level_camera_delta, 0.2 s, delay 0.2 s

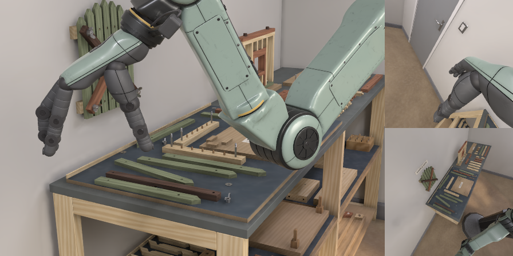R -141 244 731, 0 100 0, -100 0 -3, 115, tips 19 -13 148, 27 125 149, 5 126 150, -16 126 145. Base. Camera 580, -1 29 96, 100 2 0

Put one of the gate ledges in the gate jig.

R500511536500500500500t500500500 B500500500
